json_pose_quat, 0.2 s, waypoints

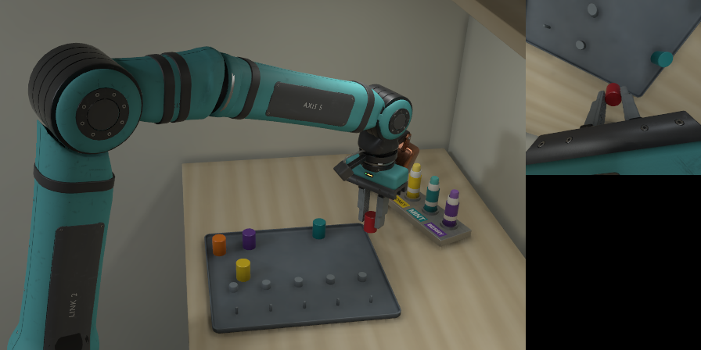R 561 426 78, 0 -1 -100, -83 56 0, 26. Camera 486 -692 823, -10 86 -51, 99 12 0
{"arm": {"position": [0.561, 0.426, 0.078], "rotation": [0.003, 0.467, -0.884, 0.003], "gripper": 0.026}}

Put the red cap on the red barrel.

{"arm": {"position": [0.577, 0.549, 0.108], "rotation": [-0.002, 0.415, -0.910, -0.001], "gripper": 0.000}}
